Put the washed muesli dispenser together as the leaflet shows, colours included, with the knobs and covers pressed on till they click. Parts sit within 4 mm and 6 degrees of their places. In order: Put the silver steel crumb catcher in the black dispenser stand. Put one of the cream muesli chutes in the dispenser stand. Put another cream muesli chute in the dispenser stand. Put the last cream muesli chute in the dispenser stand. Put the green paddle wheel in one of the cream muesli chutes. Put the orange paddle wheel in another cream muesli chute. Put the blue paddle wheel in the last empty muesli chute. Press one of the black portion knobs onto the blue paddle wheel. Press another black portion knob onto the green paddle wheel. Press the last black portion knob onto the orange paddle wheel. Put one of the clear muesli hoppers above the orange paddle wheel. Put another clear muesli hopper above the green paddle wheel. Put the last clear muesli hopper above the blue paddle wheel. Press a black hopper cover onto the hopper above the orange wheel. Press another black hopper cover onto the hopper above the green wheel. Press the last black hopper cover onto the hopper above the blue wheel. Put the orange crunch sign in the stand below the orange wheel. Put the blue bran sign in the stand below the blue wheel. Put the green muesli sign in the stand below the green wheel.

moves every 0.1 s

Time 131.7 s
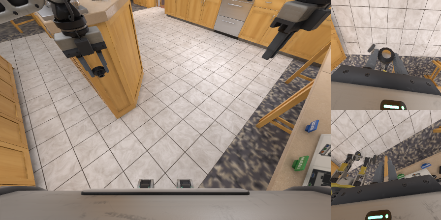C554 R584547337500600500590500544012e618506274 L442563335500600500585500553040e393518284 E500554

hold
hold
hold
hold
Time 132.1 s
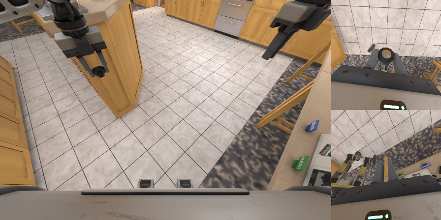C554 R584548336500600500590500544012e618506274 L442563335500600500585500553040e393518283 E500554

B503500496
B508500490
B515500483
B521500476
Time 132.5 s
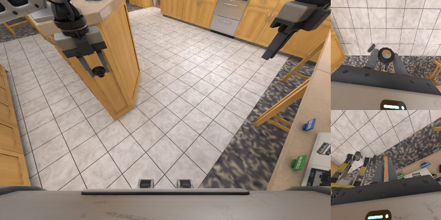C554 R584548337500600500590500544012e617506274 L442563335500600500585500553040e392518281 E500554

R501501501 B527499469
L501500501 B532499462
B537498455
R501500500 B542498449
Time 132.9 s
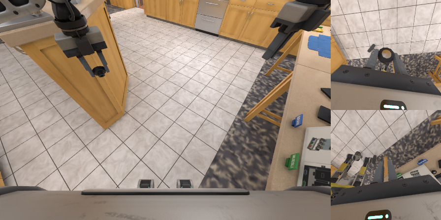C554 R585548336500600500590500544012e618506274 L442563335500600500585500553040e393518283 E500554

B547498444
B551497439
B555496434
R501501500 L501500501 B559496430
